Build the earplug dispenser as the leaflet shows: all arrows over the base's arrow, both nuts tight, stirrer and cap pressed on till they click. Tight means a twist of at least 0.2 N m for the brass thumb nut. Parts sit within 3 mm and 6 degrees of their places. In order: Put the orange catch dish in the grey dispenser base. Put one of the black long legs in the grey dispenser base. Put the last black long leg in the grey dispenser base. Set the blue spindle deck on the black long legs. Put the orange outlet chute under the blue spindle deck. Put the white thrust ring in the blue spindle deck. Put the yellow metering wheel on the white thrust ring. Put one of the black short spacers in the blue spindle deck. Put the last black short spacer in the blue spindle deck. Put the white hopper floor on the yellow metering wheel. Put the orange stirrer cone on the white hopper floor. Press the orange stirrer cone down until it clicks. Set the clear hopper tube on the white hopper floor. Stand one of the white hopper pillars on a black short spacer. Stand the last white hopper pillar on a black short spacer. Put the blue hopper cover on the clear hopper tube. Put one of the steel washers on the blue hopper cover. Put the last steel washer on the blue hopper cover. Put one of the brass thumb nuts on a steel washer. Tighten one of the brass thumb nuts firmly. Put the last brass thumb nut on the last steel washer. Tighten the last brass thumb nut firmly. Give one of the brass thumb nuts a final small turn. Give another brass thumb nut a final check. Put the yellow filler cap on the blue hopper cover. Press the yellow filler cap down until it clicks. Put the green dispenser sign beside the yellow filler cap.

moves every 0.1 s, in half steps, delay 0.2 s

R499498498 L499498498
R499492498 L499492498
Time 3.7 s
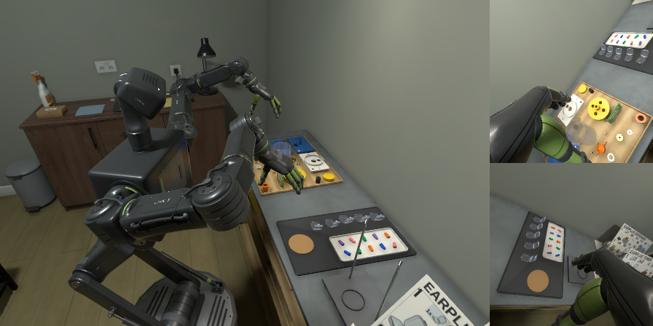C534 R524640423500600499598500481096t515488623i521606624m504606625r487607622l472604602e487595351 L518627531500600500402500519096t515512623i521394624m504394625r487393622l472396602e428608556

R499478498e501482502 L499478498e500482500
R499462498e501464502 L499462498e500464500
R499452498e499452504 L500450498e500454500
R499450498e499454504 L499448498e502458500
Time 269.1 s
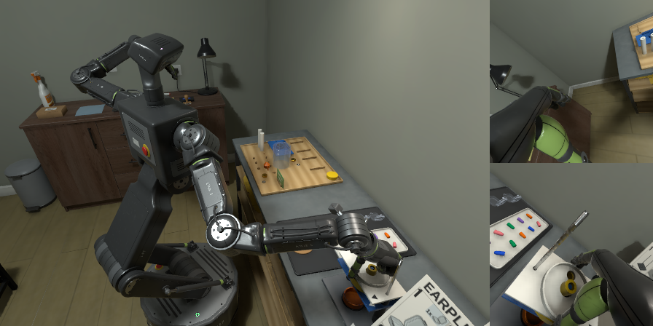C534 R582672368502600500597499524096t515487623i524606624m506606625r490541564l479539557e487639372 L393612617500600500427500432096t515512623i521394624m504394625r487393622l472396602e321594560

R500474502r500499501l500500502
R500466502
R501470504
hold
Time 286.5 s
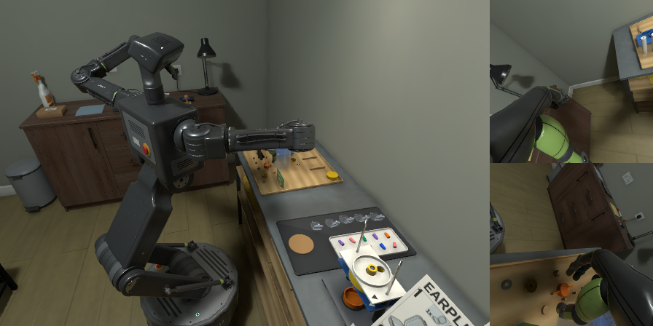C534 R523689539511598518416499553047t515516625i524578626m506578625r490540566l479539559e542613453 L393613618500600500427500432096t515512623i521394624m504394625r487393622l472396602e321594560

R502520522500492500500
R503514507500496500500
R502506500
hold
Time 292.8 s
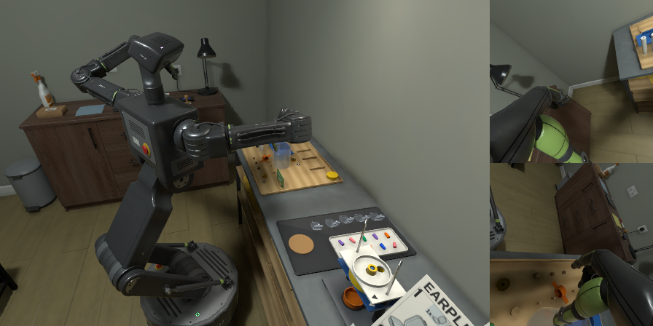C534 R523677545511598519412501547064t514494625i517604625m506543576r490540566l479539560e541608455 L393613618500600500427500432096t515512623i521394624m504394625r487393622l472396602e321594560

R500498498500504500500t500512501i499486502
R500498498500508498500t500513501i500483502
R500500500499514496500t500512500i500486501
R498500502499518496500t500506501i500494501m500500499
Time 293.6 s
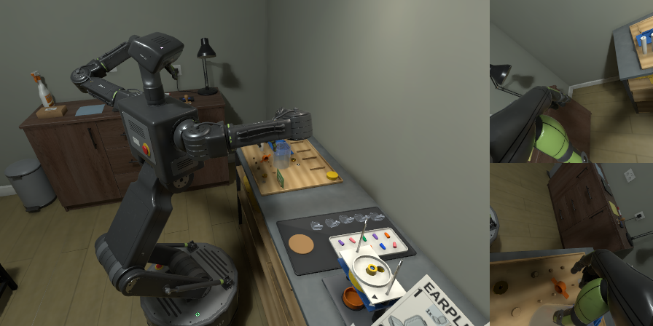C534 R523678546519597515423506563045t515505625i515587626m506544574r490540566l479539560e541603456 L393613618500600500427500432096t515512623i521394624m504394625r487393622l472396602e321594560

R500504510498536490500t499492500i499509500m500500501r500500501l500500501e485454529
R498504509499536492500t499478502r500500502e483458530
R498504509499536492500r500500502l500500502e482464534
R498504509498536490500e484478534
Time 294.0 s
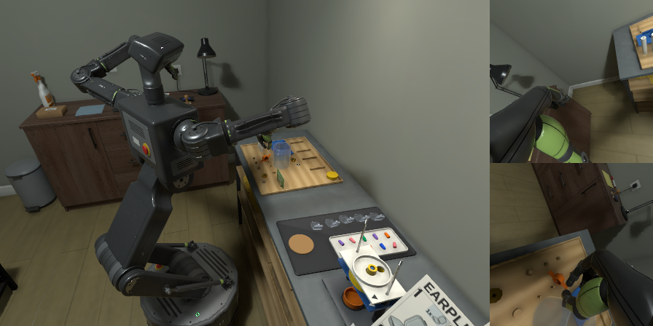C534 R523679548528596508440511579013t516527623i517567625m506543573r490540565l479539558e538593462 L393613618500600500427500432096t515512623i521394624m504394625r487393622l472396602e321594560

R498504511498536490500e491500528
R498504511498538490500e496516523
R500504512498538490500e498526525
R500504512498536490500e495524529
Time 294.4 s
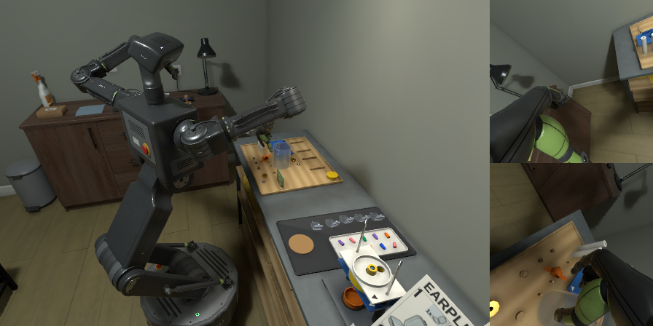C534 R523681550535594498463516592044t515507625i515587626m506543574r490540566l479539560e536592468 L393613618500600500427500432096t515512623i521394624m504394625r487393622l472396602e321594560

R500504512499536492500e489516537
R498504513500536490500e483510542
R496504511500536490500e480506544
R498504511498536490500e476506547
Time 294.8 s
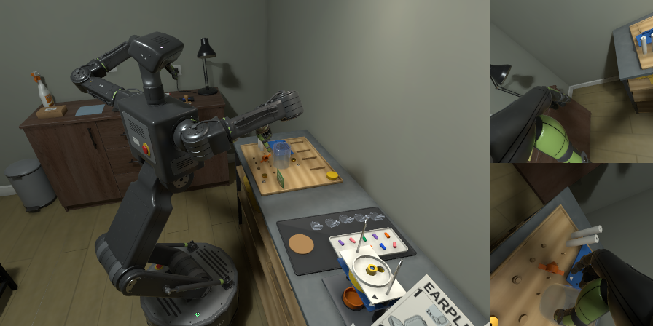C534 R523682553540590485494519598044t515506625i515587626m506543574r490540566l479539560e534596475 L394613618500600500427500432096t515512623i521394624m504394625r487393622l472396602e321594560

R500506512496536491500e474508548
R498506513498536490500e474516548
R498506513498536490500e479530541
R500506512498536490500e481542538
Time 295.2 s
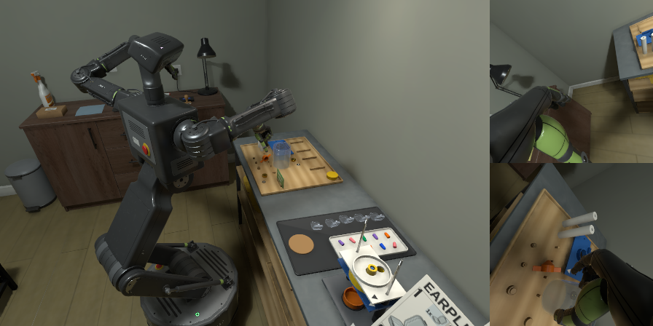C534 R523683556541588474519520596044t515506625i515587626m506543574r490540566l479539560e529598485 L393613618500600500427500432096t515512623i521394624m504394625r487393622l472396602e321594560

R500506512496536491500e478544537
R500506512496534491500e472532538
R500506512498534490500
R501504514498536490500
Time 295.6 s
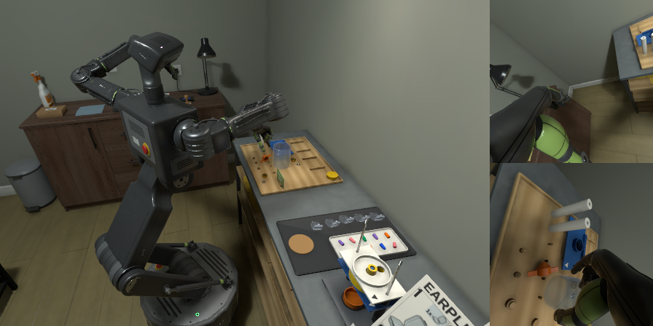C534 R523685558538584461545520587044t515506625i515587626m506543574r490540566l479539560e524607493 L394613618500600500427500432096t515512623i521394624m504394625r487393622l472396602e321594560

R501504514498536490500
R503506514498534490500e462542536 Le500498500
R504508511498532490500e465550529
R504510509497530493500e459548532
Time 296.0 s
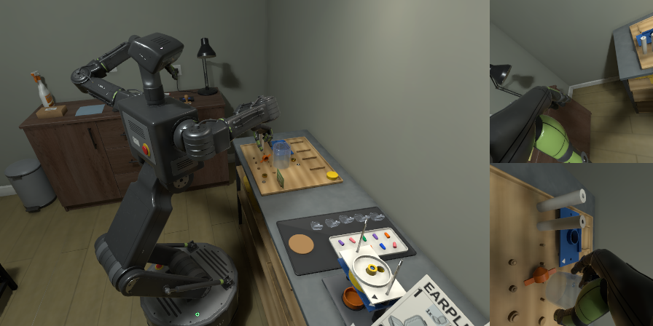C534 R523686562531581450570516570044t515506625i515587626m506543574r490540566l479539560e516613501 L393613618500600500427500432096t515512623i521394624m504394625r487393622l472396602e321594560

R501510508499526492500e460544528
R499510506499520494500e465540521
R501514504499514496500e470534516
R500518502499510496500e474530511
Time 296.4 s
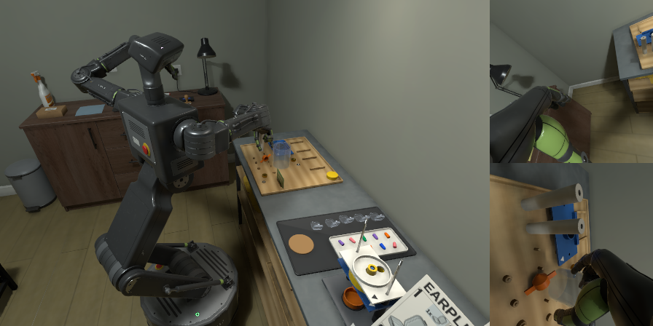C534 R523689564524578443583514554044t515506625i515587626m506543574r490540566l479539560e509622507 L393613618500600500427500432096t515512623i521394624m504394625r487393622l472396602e321594560

R500512500
hold
R500498498
hold
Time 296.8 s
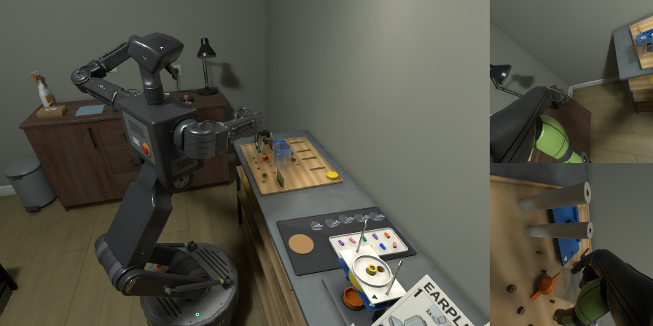C534 R523691565523578441586512550044t515506625i515587626m506543574r490540566l479539560e505626508 L393613618500600500427500432096t515512623i521394624m504394625r487393622l472396602e321594560

hold
R500506498
R500518498
R500526498e487530498
R500530498e485538497
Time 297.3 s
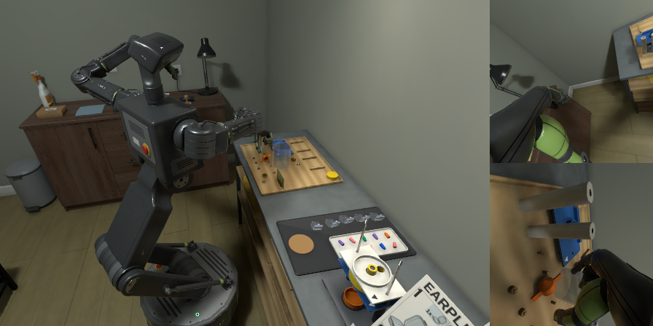C534 R523694565523578441586512550044t515506625i515587626m506543574r490540566l479539560e505628508 L393613618500600500427500432096t515512623i521394624m504394625r487393622l472396602e321594560

R499532496e485536497
R499532496e483536497
R497524494e487528496
R493516493e491520498
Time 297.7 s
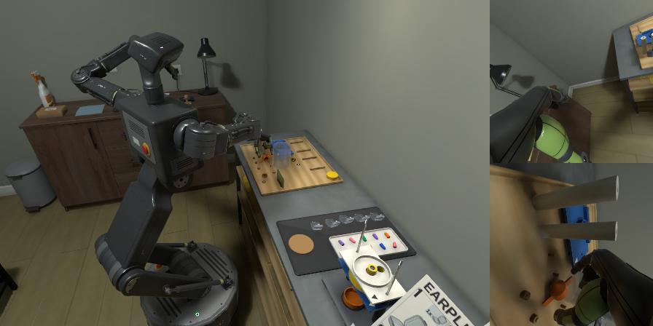C534 R523701565523578441586513550044t515506625i515587626m506543574r490540566l479539560e502636508 L393613618500600500427500432096t515512623i521394624m504394625r487393622l472396602e321594560

R493508495
hold
R499498496
hold
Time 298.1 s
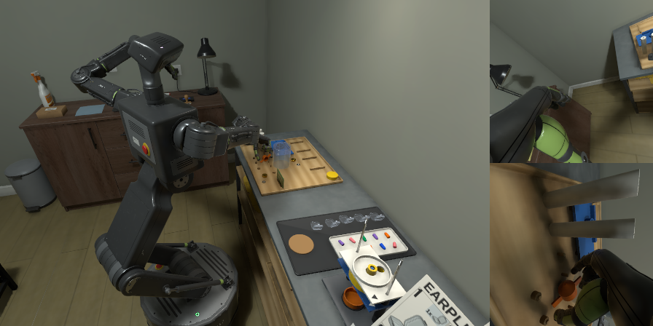C534 R522703564523578441586512550044t515506625i515587626m506543574r490540566l479539560e501638507 L393613618500600500427500432096t515512623i521394624m504394625r487393622l472396602e321594560

Rt500501500
Rt500504500i501498500
hold
Ri500498500
Rt500503500i500497500
Rt500503500
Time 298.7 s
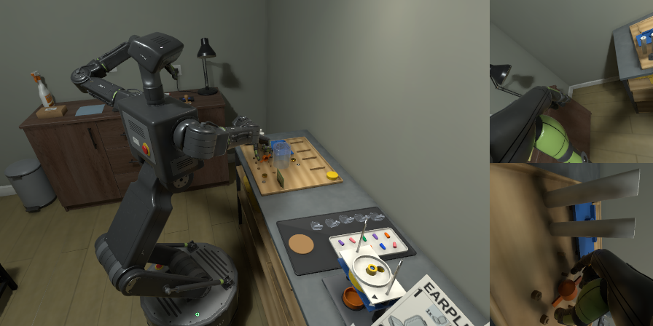C534 R522703564523578441586512550038t515511625i515584626m506543574r490540566l479539560e501638507 L393613618500600500427500432096t515512623i521394624m504394625r487393622l472396602e321594560

Ri500497500
Rt500503500i500497500
Rt500503500i500497500
Ri500496500
Rt500503500i500495500
Rt500503500i500495500
Rt500504500i500494500
Rt500504500i500494500
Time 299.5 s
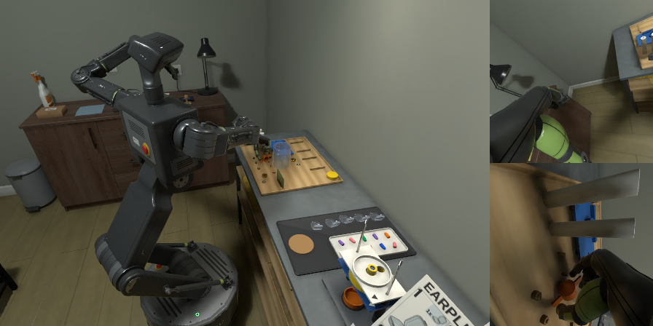C534 R522703564523578441586512550030t515516625i515578626m506543574r490540566l479539560e501638507 L393613618500600500427500432096t515512623i521394624m504394625r487393622l472396602e321594560

Rt500504500i500493500
Rt500505500i500493500
Rt500505500i500493500
Rt500505500i500493500
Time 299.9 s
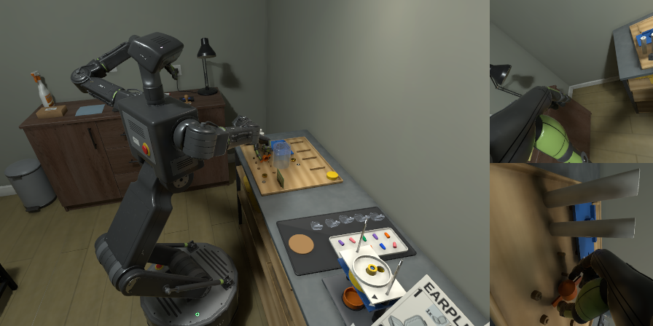C534 R522703564523578441586512550021t515521625i515569626m506543574r490540566l479539560e501638507 L393613618500600500427500432096t515512623i521394624m504394625r487393622l472396602e321594560

Rt500502499i500497499
Rt500505499i500494498
Rt500509498i501490497m500500497r500500497l500500497
Rt500510498l501500497
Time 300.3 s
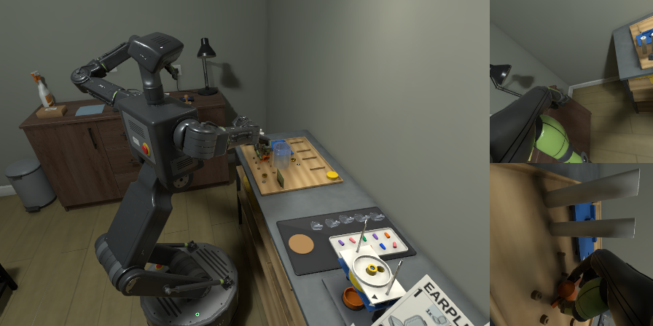C534 R522703564523578441586512550018t515522625i515566626m506544574r490540566l479539560e501638507 L393613618500600500427500432096t515512623i521394624m504394625r487393622l472396602e321594560

Rm500500497r500500497
Rt501510498m500500497r500500497l501501498
Rm500500497r500500497l500500498
Rm500500497l500500498
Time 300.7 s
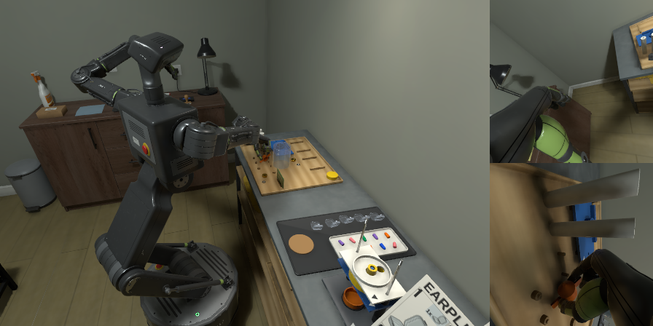C534 R522703564523578441586512550016t515523624i515565626m506544570r490540562l479540556e501638507 L393613618500600500427500432096t515512623i521394624m504394625r487393622l472396602e321594560

R500496498m500500497r500500497l500500498
R500492498
R500488498m500500497r500501497l500501498
R501488496
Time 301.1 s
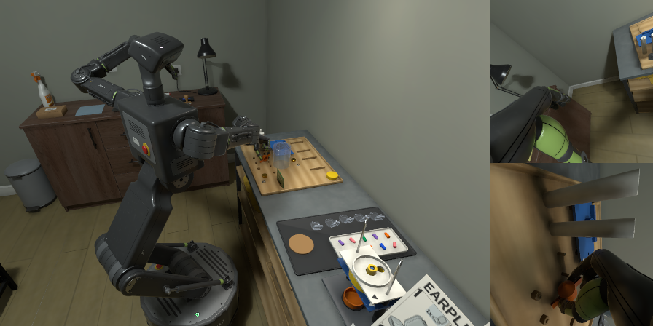C534 R522703564523578441586512550016t515523624i515565626m507544567r490540559l479540554e501638507 L393613618500600500427500432096t515512623i521394624m504394625r487393622l472396602e321594560

Rm500500497l500501498
R500494498m500501498r499501499
hold
hold
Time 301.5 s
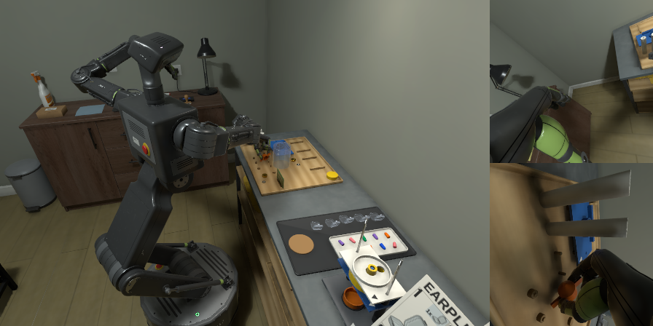C534 R522701564523578441586512550017t515523624i515565626m507544564r490541557l478541552e502637507 L394613618500600500427500432096t515512623i521394624m504394625r487393622l472396602e321594560

R501488496t500509498m500501499r500501499l500501499
R501476496
R501460496507502503500
R501446494513504506500r500502499
